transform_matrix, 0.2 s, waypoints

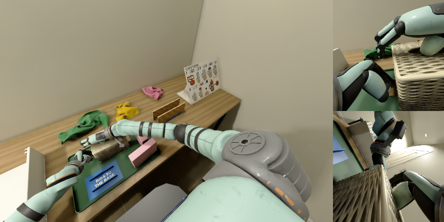R 527 79 908, 44 44 -78, 3 86 50, 50, tips 13 8 104, 17 71 105, 3 71 105. L 511 97 850, 23 -56 -80, -95 -31 -5, 0, tips 18 -37 68, 15 -40 105, 5 -37 62. Base. Head -36 43. Camera 91 -48 1445, 55 -43 -71, -59 -81 4
right matrix: -0.900 0.029 0.435 0.527 0.241 0.864 0.442 0.079 -0.363 0.503 -0.784 0.908; gripper: 0.050; thumb: 0.013 0.008 0.104; index: 0.017 0.071 0.105; middle: 0.003 0.071 0.105
left matrix: 0.218 -0.949 0.228 0.511 -0.767 -0.311 -0.562 0.097 0.604 -0.053 -0.795 0.850; gripper: 0.000; thumb: 0.018 -0.037 0.068; index: 0.015 -0.040 0.105; middle: 0.005 -0.037 0.062
base: 0.000 0.000 0.000
head: -0.632 0.745

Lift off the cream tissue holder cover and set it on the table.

right matrix: -0.899 0.029 0.438 0.527 0.243 0.864 0.441 0.078 -0.365 0.502 -0.784 0.907
left matrix: 0.219 -0.949 0.228 0.511 -0.767 -0.312 -0.561 0.097 0.604 -0.052 -0.795 0.849; thumb: 0.017 -0.037 0.068; index: 0.014 -0.041 0.105; middle: 0.005 -0.036 0.062
